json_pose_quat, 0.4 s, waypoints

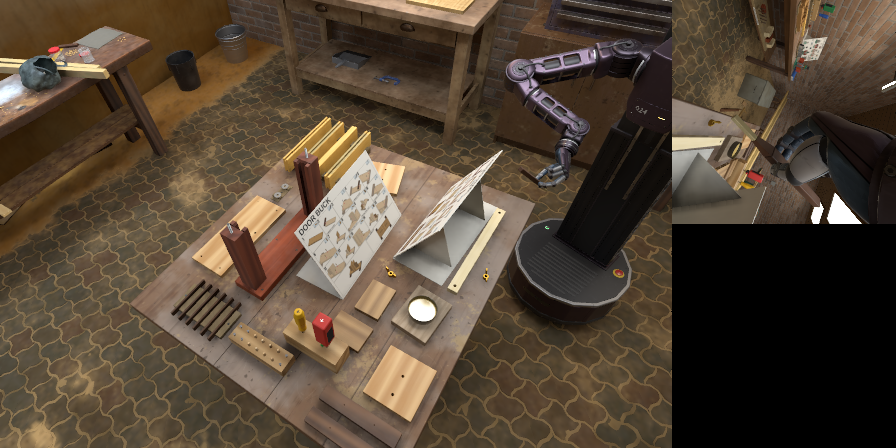R 505 -91 257, 83 -37 -42, 42 91 2, 9, tips 11 27 105, 20 48 105, 5 49 105, -9 35 47, -16 29 49. Base. Camera 1529 288 1232, -36 -53 -77, -77 63 -8
{"arm": {"position": [0.505, -0.091, 0.257], "rotation": [0.529, 0.185, 0.821, -0.107], "gripper": 0.009, "thumb": [0.011, 0.027, 0.105], "index": [0.020, 0.048, 0.105], "middle": [0.005, 0.049, 0.105], "ring": [-0.009, 0.035, 0.047], "little": [-0.016, 0.029, 0.049]}, "base": [0.000, 0.000, 0.000]}

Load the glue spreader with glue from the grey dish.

{"arm": {"position": [0.505, -0.097, 0.257], "rotation": [0.530, 0.187, 0.820, -0.106], "gripper": 0.000, "thumb": [0.014, 0.045, 0.098], "index": [0.018, 0.040, 0.101], "middle": [0.004, 0.041, 0.102], "ring": [-0.009, 0.036, 0.047], "little": [-0.015, 0.030, 0.050]}, "base": [-0.002, -0.065, 0.031]}
